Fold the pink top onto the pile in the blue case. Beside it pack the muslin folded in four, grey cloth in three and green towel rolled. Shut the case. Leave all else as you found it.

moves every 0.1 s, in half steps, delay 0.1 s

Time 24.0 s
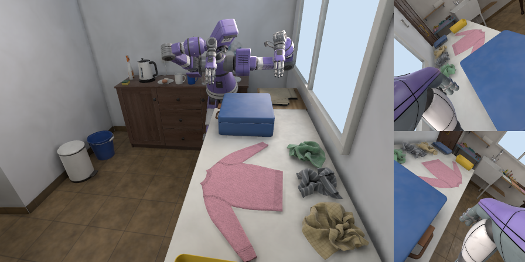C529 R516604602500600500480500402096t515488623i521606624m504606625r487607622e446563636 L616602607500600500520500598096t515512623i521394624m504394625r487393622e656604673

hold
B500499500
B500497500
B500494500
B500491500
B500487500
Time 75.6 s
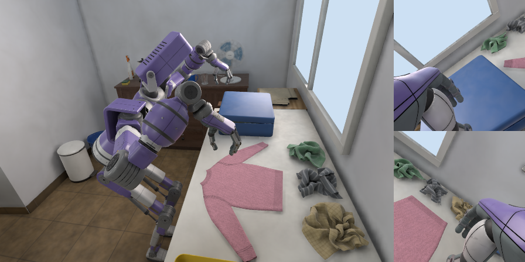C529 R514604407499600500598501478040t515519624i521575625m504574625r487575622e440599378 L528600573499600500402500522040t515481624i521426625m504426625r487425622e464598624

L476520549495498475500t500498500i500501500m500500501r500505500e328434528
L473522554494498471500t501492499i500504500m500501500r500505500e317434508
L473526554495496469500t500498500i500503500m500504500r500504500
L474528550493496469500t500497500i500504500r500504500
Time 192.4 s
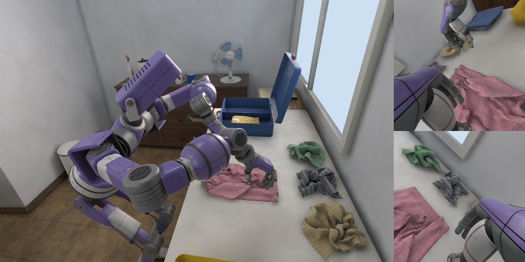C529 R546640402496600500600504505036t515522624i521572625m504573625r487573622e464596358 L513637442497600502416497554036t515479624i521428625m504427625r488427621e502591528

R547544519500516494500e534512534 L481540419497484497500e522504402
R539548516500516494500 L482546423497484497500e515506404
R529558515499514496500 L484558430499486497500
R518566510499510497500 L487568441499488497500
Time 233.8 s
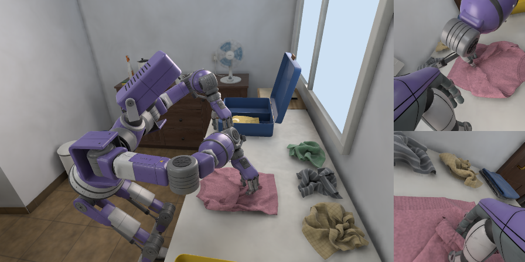C529 R540664422499600500558501419023t515526624i521563626m504564625r488566621e481608381 L516626477490599510433486573034t515478624i521429625m504428625r488428622e483594560

Rt500504500i500494500m500495500r500496500
Rt500504500i500494500m500495500r500496500
Rt500504500i500494500m500495500r500496500
Rt500505500i500493500m500494500r500496500
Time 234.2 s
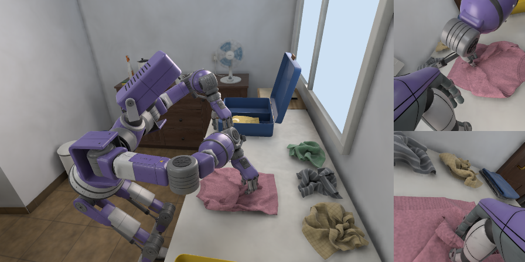C529 R540664422499600500558501419011t515531624i521556626m504558626r488561621e481608381 L516626477490599510433486573034t515478624i521429625m504428625r488428622e483594560

Rt500505500i500493499m500494500r500496500
Rt500505500i500493498m500494500r500496500
Rt500506500m500494500r500496500
Rt500507500r500496500
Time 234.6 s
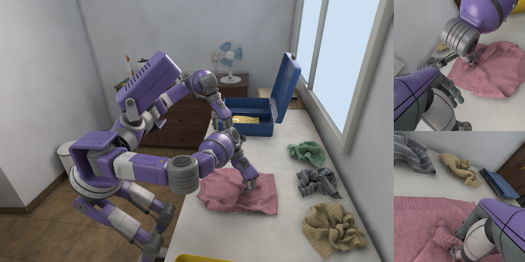C529 R540664422499600500558501419002t515534625i521551626m504551626r488557621e481608381 L516626477490599510433486573034t515478624i521429625m504428625r488428622e483594560

Rt500506498i500497499m500498498r500494500
Rt502521492i498488495m500493496r500493500
Rt504534485i497480491m501489494r500494500
Rt505539480i497476488m501487493
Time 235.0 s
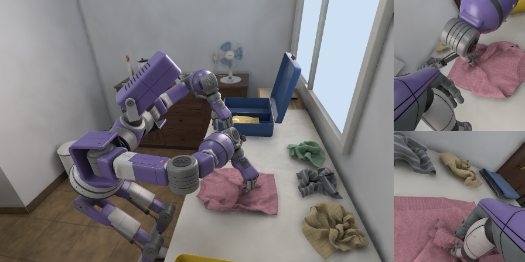C529 R540664422499600500558501419000t515536625i520550626m504549626r488549622e481608381 L516626477490599510433486573034t515478624i521429625m504428625r488428622e483594560

hold
hold
hold
hold
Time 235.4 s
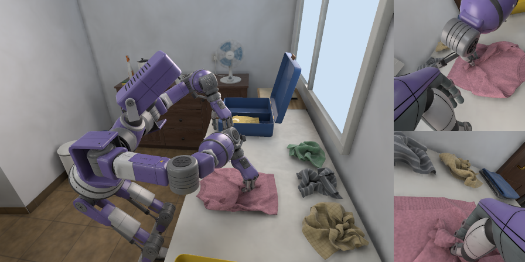C529 R540664422499600500558501419000t515537625i522549625m504548626r488547622e481608381 L516626477490599510433486573034t515478624i521429625m504428625r488428622e483594560

R495482494500498500500
R492462487498496499500
R488446477499492497500
R485440474501490498500
